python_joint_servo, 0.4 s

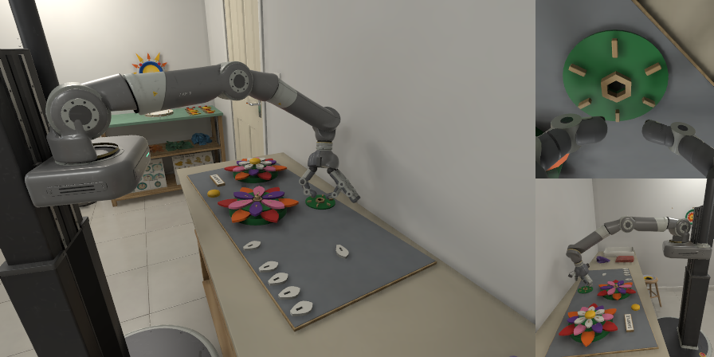R joints -22 79 -3 42 -33 85 36, 721 199 48, -12 -26 -96, 81 -58 5, 33, tips 0 -29 158, 30 125 157, 0 27 160, -30 125 157. Torso joints 860. Base. Camera 362 -762 563, 15 91 -39, 98 -18 -3
arm.servo_j([-0.392, 1.381, -0.058, 0.727, -0.574, 1.484, 0.633])
arm.gripper.move(0.033)
arm.move_thumb(0.000, -0.029, 0.158)
arm.move_index(0.030, 0.125, 0.157)
arm.move_middle(0.000, 0.027, 0.160)
arm.move_ring(-0.030, 0.125, 0.157)
torso.move(0.860)
base.move(0.000, 0.000, 0.000)

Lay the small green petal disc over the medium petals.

arm.servo_j([-0.393, 1.394, -0.056, 0.714, -0.583, 1.471, 0.599])
arm.gripper.move(0.034)
arm.move_middle(0.000, 0.028, 0.160)
